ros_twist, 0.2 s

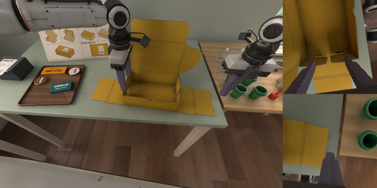R 506 -278 80, 0 1 -100, 2 -100 0, 0. L 505 132 88, 0 0 -100, -100 1 0, 78. Base. Head 8 53. Camera 142 10 483, 60 9 -79, 15 -99 0

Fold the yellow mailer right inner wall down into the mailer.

right_twist: {linear: {x: 0.003, y: -0.012, z: -0.213}, angular: {x: -0.02, y: 0.04, z: 0.06}}
right_gripper: {position: 0.000}
left_twist: {linear: {x: 0.000, y: 0.000, z: 0.000}, angular: {x: 0.00, y: 0.00, z: 0.00}}
left_gripper: {position: 0.079}
cmd_vel: {linear: {x: 0.000, y: 0.000}, angular: {z: 0.00}}
head: {pan: 0.00, tilt: 0.00}
